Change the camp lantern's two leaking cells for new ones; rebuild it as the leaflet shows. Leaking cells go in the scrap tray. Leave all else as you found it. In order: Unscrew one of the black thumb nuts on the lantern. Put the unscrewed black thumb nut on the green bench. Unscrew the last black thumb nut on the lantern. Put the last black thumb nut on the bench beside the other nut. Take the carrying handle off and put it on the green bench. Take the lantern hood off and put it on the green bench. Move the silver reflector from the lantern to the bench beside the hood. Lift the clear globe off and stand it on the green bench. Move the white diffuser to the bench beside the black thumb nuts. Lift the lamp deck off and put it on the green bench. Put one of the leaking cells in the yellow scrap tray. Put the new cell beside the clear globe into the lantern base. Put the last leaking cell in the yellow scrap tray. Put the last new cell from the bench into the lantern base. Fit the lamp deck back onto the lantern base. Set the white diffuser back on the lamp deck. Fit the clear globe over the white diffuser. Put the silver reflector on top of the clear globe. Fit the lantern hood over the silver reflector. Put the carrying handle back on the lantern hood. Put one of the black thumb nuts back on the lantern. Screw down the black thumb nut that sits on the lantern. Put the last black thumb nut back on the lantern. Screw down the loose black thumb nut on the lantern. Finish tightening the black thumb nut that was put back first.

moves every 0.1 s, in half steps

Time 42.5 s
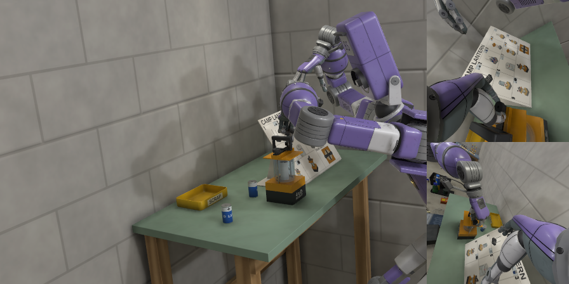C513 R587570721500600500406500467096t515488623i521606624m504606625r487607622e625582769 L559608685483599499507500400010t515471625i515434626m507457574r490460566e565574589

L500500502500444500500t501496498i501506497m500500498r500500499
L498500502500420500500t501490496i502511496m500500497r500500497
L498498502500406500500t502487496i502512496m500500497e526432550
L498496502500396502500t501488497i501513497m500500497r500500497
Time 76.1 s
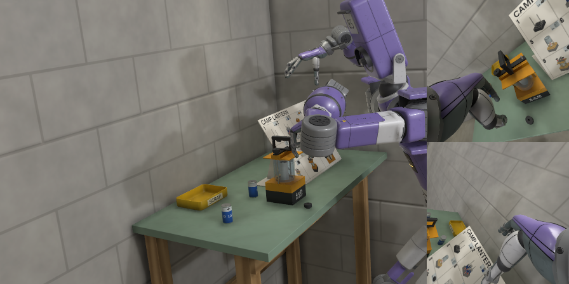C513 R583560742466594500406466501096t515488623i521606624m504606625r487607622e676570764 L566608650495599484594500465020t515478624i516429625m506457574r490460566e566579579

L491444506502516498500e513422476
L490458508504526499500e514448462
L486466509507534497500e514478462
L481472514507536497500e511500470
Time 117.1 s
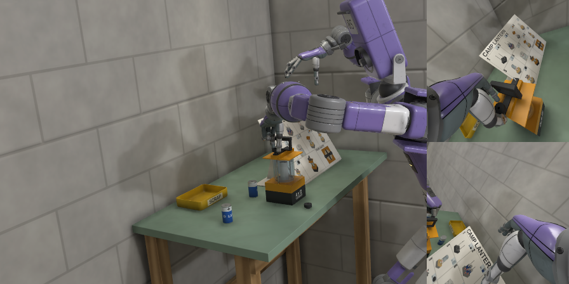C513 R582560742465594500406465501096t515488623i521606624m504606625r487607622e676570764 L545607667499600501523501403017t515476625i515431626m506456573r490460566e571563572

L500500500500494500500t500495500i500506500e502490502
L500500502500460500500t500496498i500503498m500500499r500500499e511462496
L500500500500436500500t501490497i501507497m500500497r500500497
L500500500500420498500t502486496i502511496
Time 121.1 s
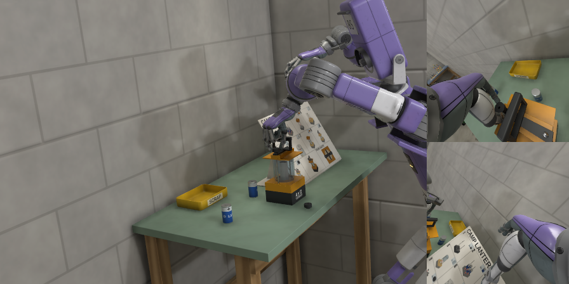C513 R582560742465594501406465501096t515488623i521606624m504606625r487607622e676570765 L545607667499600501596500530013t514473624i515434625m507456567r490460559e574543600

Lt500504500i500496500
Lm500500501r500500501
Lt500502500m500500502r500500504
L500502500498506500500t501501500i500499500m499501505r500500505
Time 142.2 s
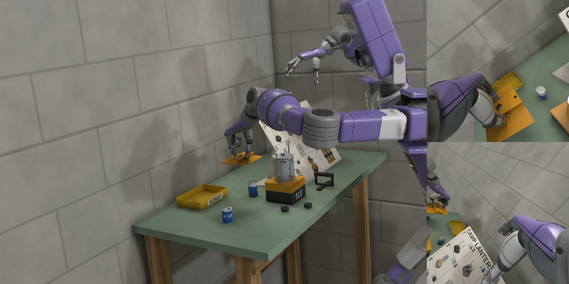C513 R582560742465594500406465501096t515488623i521606624m504606625r487607622e676570765 L514610655500600500581500442018t515476624i516431625m506455563r490458556e568575575

L491602496e502546490
L498606500e501552494
L500604500500502500500e503554497
L502602500e504552501
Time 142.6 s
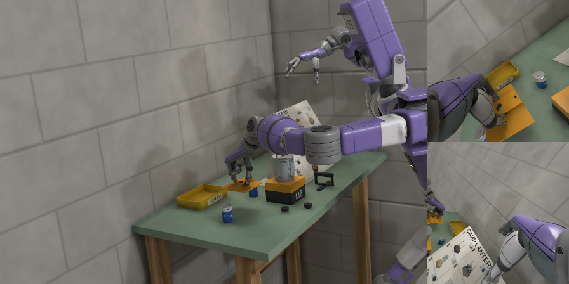C513 R583560742465594500406465501096t515488623i521606624m504606625r487607622e676570765 L512633655500600500581500441018t515476624i516431625m506455563r490458556e568585574

L502596500e506548501
L500578502e505540503
L500558500e503530505
L500532500
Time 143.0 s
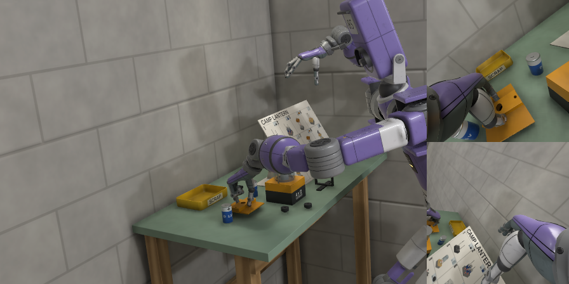C513 R582560742465594501406465501096t515488623i521606624m504606625r487607622e676570765 L513649655500600500581500441018t515476624i516431625m506455563r490458556e569594575

L500520500
L500510500
hold
hold
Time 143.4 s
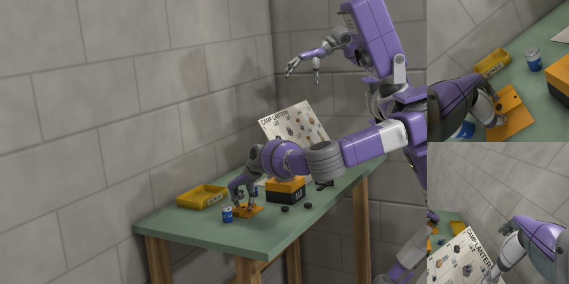C513 R583560742465594500406465501096t515488623i521606624m504606625r487607622e676570765 L513653655500600500581500441019t515477624i515430625m506455563r490457556e569596575

Lt502485496i502515496r500499500
Lt500495499i500505499r500499500
Lt500501500i500499500r500501500
Lt500501500i500499500r500501500
Lt500502500i500498500
Lt500502500i500498500
Lt500506500i500495500m500500502r500500502
Li500495500m500501506r500501505
Lm500500506r500502506
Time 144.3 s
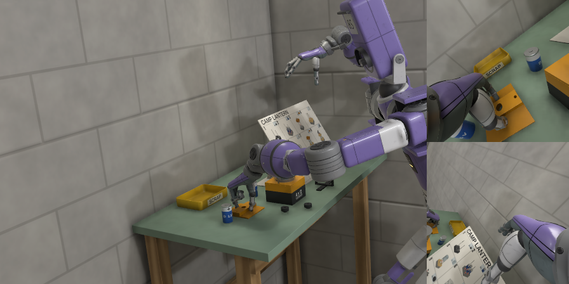C513 R583560742465594500406465501096t515488623i521606624m504606625r487607622e676570765 L513653655500600500581500441028t515483624i515424625m506456565r490458558e569596575

Lm500500506r500502506
Lm500500505r500501505
Lm500501504
L500496500
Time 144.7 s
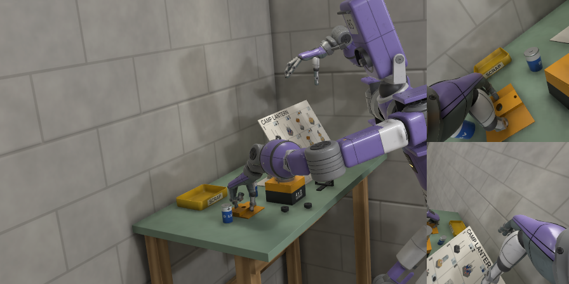C513 R583560742465594500406465501096t515488623i521606624m504606625r487607622e676570765 L513653655500600500581500441029t515484624i515423625m506456573r490460565e569596575

L500482500m500500501
L500462502
L503438505m500500501r500500501
L506418511t500497500i500502500
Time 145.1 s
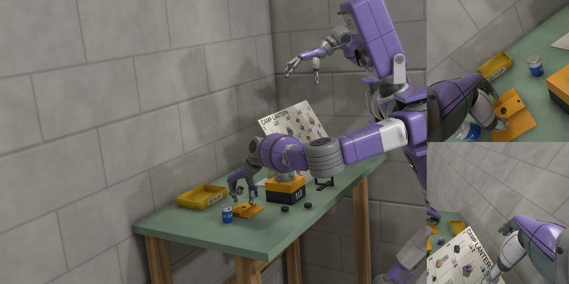C513 R582560742465594500406465501096t515488623i521606624m504606625r487607622e676570765 L513645655500600500581500441029t515484624i515423625m506457574r490460566e569592575

L511408527t500495500i500505500e492448510
L518412541
L523418556t500496500i500505500
L530430563t500496500i500504500
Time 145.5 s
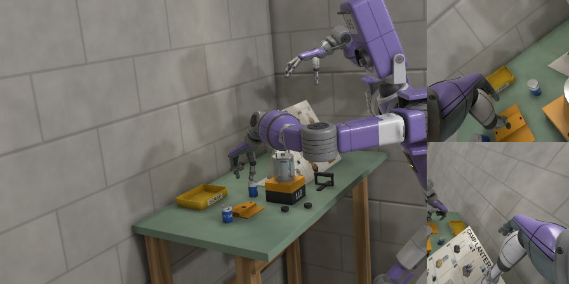C513 R583560742465594501406465501096t515488623i521606624m504606625r487607622e676570765 L516626663500600500581500441022t515479624i516428625m506457574r490460566e566582580

L537434565i500504500
L544436561t500499500i499500500
L555434548t500496499i500505499m500500499r500500499e500452531
L564434534t500499500i500501500m500499500r500499500
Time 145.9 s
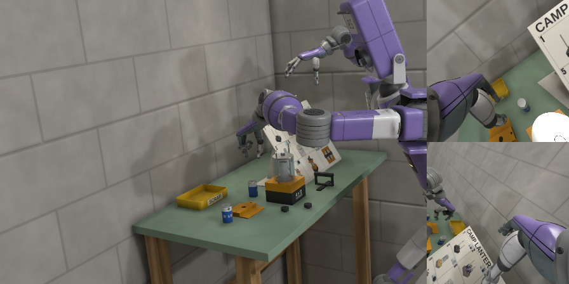C513 R582560742466594500406466501096t515488623i521606624m504606625r487607622e676569765 L526611676500600500581500441017t515476624i515431625m506457574r490460566e565573589

L572438515500498500500t500496499i500504499
L578444500t500489498i501511498m500500498r500500498
L577458492t500499500i500501500m500501500r500501500
L572480489t500495499i500505499m500500499r500500499
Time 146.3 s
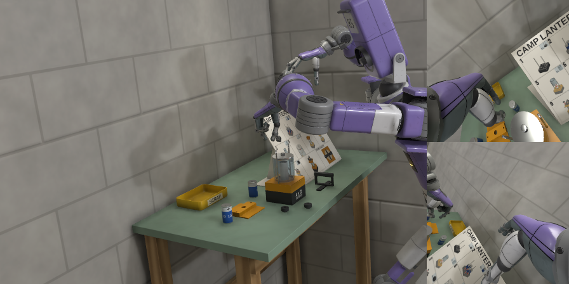C513 R583560742466594500406466501096t515488623i521606624m504606625r487607622e676569764 L543600678499600501582501442006t515469623i516439624m506457573r490460565e566565588

L555516491t500506501i499493501m500500501r500500501
L536544493e498512489
L517550495m500500501
L507538497t500502501
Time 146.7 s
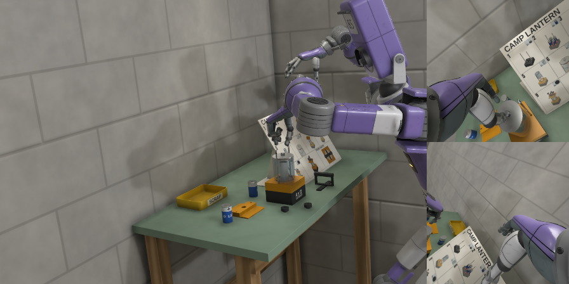C513 R583560742465594500406465501096t515488623i521606624m504606625r487607622e676570765 L551606676499600500581501442014t515474624i515432625m506457574r490460566e566567586

L502522500
L500508500
hold
hold
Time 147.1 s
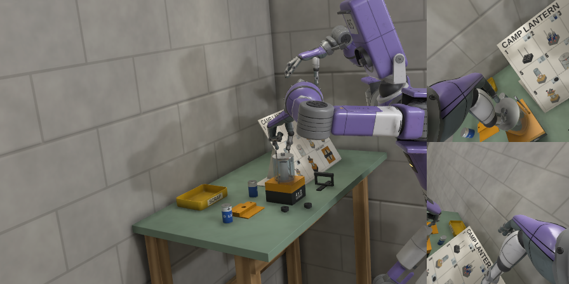C513 R583560742465594500406465501096t515488623i521606624m504606625r487607622e676570765 L551609676500600500581500442015t515475624i515432625m506457574r490460566e566569586

hold
L500520502t500498500
L500536502t500494499i500504500m500500499r500500499
L500528500t500497500i500501500m500500501r500500501
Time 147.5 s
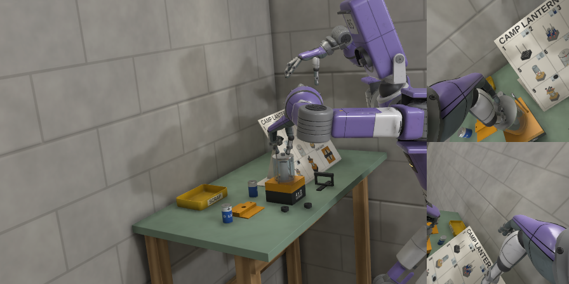C513 R582560742465594500406465501096t515488623i521606624m504606625r487607622e676570764 L551614676500600500581500442011t515471624i515434625m506457574r490460566e566571586

L498508500t500496500i500504500m500500501r500500501
Lt500497500i500504500
Lt500496500
Lt499496500i500504500
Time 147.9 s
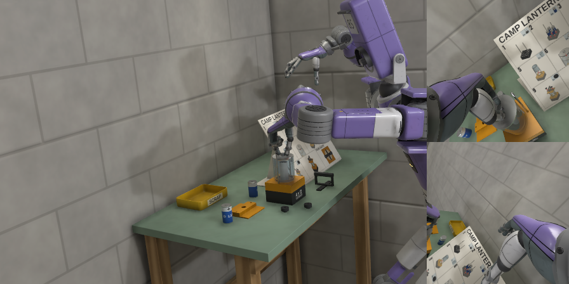C513 R583560742465594500406465501096t515488623i521606624m504606625r487607622e676570764 L551614676500600500581500442006t515468624i515438625m507457575r490460567e566572586

Lt499496500i500504500
Lt500496500i501504500
Lt500501500
Lt501495498i501505498m500500499r500500499
Lt501489496i501510496m500500497r500500497
Lt501484495i502513495
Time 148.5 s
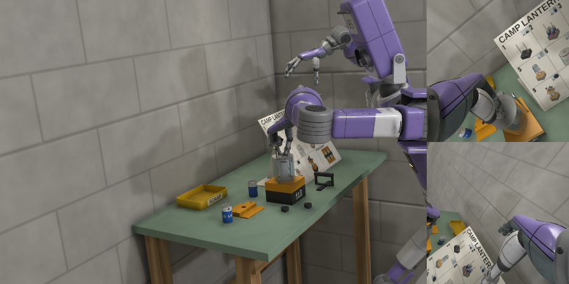C513 R583560742465594500406465501096t515488623i521606624m504606625r487607622e676570765 L551614676500600500581500442001t515465624i516441625m507456573r490460565e566572586

Lt501488496i502510496m500500497r500500497
Lt501493498i501506498m500500497r500500497
Lt500495499i500504499m500500497r500500497
Li500505499m500500497r500500497
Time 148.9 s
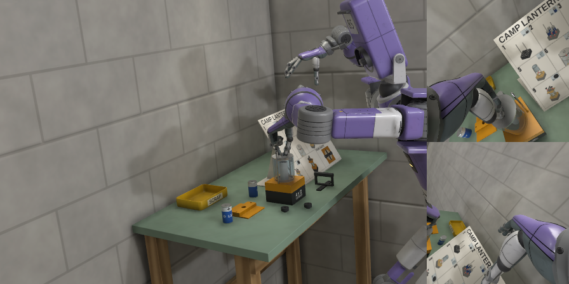C513 R583560742465594500406465501096t515488623i521606624m504606625r487607622e676570764 L551614676500600500581500442002t515465624i516441625m507456569r490460561e566572586

Lm500500497r500500497
L500498500t501494498i501506498m500500497r500499498
L500488500t501493498i501507498m500500497r500499498
L500470500t501492498m500500497
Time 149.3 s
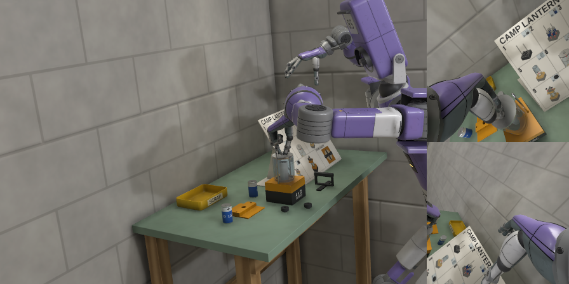C513 R582560742465594500406465501096t515488623i521606624m504606625r487607622e676570765 L551612676500600500581500442002t515465624i516441625m507456565r490459558e566572586

L500442500i501507498m500499498r500499498
L500420500500498500500m500499498e509452506
L495404497500494500500i501508498r500499499e510442508
L485402493500492500500e513442505
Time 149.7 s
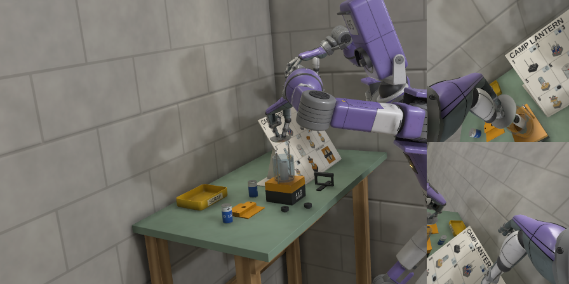C513 R583560742465594500406465501096t515488623i521606624m504606625r487607622e676570765 L550594676500600500583501444002t515465624i516441625m507455563r490458556e567563587

L465414482500490500500e512454501
L442438473500488500500
L422474465500488500500
L410504461500488500500
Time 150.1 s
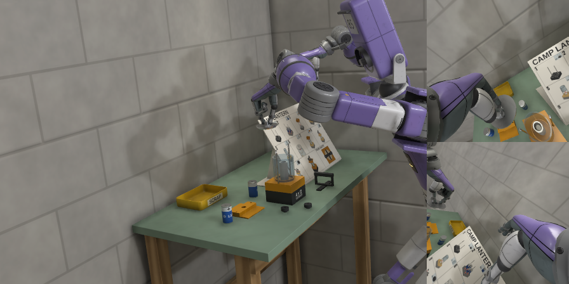C513 R583560742465594500406465501096t515488623i521606624m504606625r487607622e676570765 L537584669500600500588500452002t515465624i516441625m507455563r490458556e569557586

L405526457500488500500t501491497i502509497r500499500
L407534458500488502500t501489496i502510496
L409538458500488502500t501487496i502512496e496522491
L406538460500488502500t502486495i502514495e497518497
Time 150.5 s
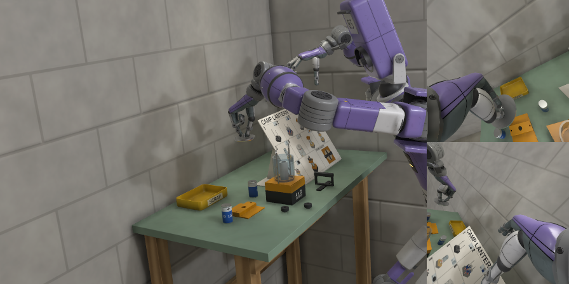C513 R583560742465594500406465501096t515488623i521606624m504606625r487607622e676570765 L516591660500600500591500460001t515464624i516441625m507455563r490457556e568562583

L406538460500488500500t502484494i502516494
L408538460500488500500t502483494i503517493
L408540460502488502500
L412544461502488502500
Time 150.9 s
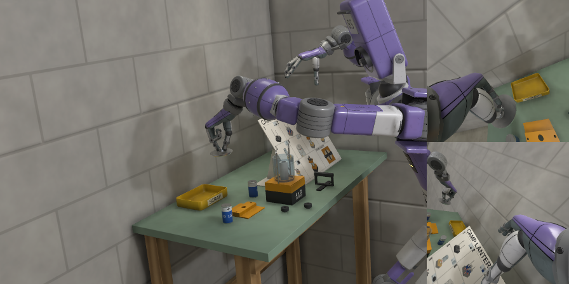C513 R582560742465594501406465501096t515488623i521606624m504606625r487607622e676570765 L496600651501600501595499468001t515464624i517442625m507455563r490457556e566567586

L420558465500488502500
L427572470500488502500
L443586478500488502500
L459596483500486502500e498544520
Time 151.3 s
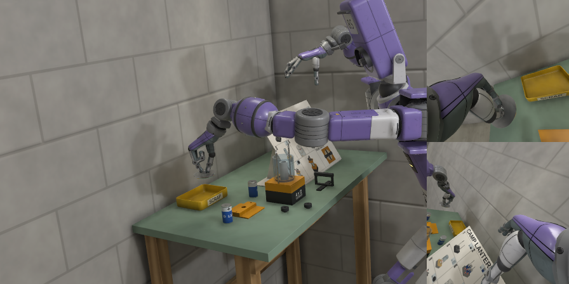C513 R582560742465594501406465501096t515488623i521606624m504606625r487607622e676570765 L482616645501600500597499477001t515464624i518442625m507455563r490457556e565575592

L477602493500488502500e499542512
L490608500500488502500
L498604502500488502500t503483494
L500600502500488502500t504485495i501514495
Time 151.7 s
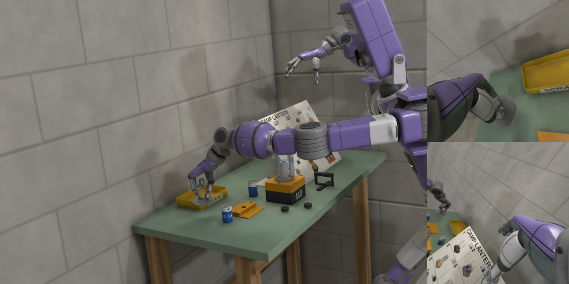C513 R583560742465594501406465501096t515488623i521606624m504606625r487607622e676570765 L480639644500600500599500486001t515464624i518442625m507455563r490457556e565586595

L500582502502492502500t503491497i499509497r500500499
L500560502502494500500t502493498i499507498
L500536500500496500500
L500522500
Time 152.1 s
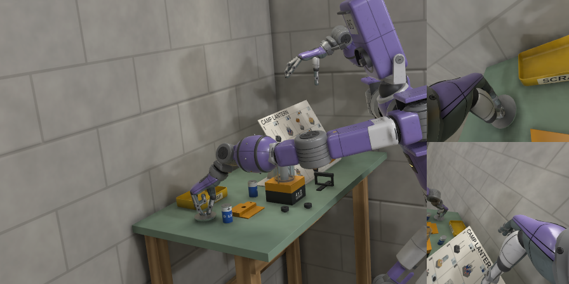C513 R582560742465594500406465501096t515488623i521606624m504606625r487607622e676570765 L480651644500600500599500490002t516465624i516441625m507455563r490457555e565593598

L500510500
hold
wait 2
L500500500t500496499i500504499
Lt500500501i500501500
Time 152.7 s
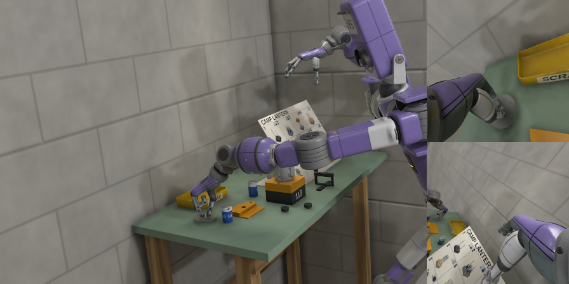C513 R583560742465594500406465501096t515488623i521606624m504606625r487607622e676570765 L480651644500600500599500490002t516465624i516441625m507455563r490457555e566594598

Lt500501500i500499500
Lt500501500i500498500
Lt500502499
Lt500503500i499497500
Lt500505500i500495500m500501504r500502504
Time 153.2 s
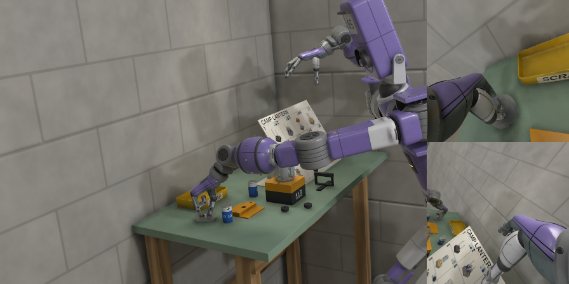C513 R583560742465594500406465501096t515488623i521606624m504606625r487607622e676570765 L480651644500600500599500490006t516468624i515438626m507455563r490457555e566594598

Li500496500r500503506
Lt499503500m499501507r500503507
Lm499500505r500501506
Lm500499504r500500504
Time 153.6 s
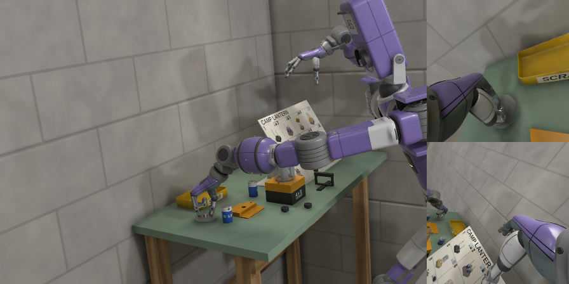C513 R583560742465594500406465501096t515488623i521606624m504606625r487607622e676570765 L480651644500600500599500490012t515472624i515434626m506457570r490460563e566594598

Lm500500502
Lm500500502r500500501
Lm500500502r500500501
L500490500m500500502
L500472500m500500502
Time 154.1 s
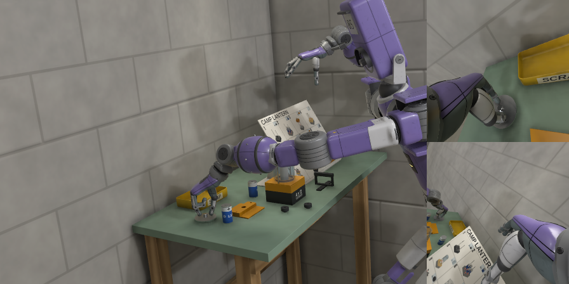C513 R582560742465594500406465501096t515488623i521606624m504606625r487607622e676570765 L480650644500600500599500490012t515472624i515434626m506456573r490460566e565593598

L505446503500504500500t500505500i500495500
L513424505500508500500t500511500i500490500e496458471
L527414510500512500500t500515500i500485500e498452463
L543412517500514500500t500517500i500484500e498454459
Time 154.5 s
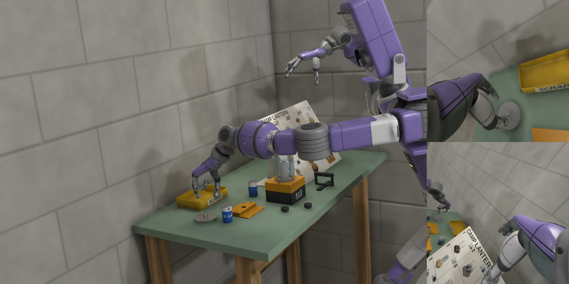C513 R582560742465594500406465501096t515488623i521606624m504606625r487607622e676570765 L484633646499600500599501483031t515485625i515421626m506456574r490460566e565586592

L558422525500514498500t500517500i500483500e502460460
L570432529500514498500t500518500i500483500
L577438535500514498500t500513499i500488499
L580448535498514498500t500507499
